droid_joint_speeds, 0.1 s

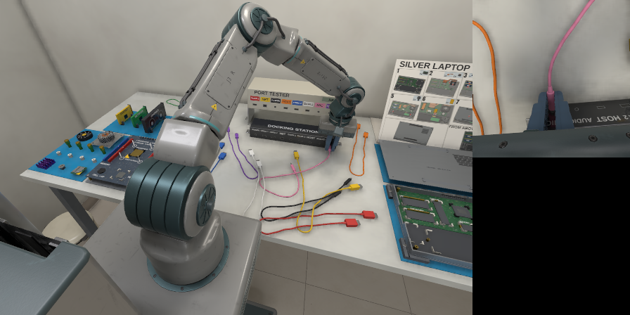R joints 1 62 -48 86 60 53 -69, 593 -290 25, 12 1 -99, -1 100 1, 9. Torso joints 595. Base. Camera -144 -176 550, 73 24 -64, 29 -96 -3

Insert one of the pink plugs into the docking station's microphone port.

[0.00, 0.04, 0.00, -0.10, -0.02, 0.03, 0.08, 1.00, 0.000, -0.002, 0.000, -0.01]
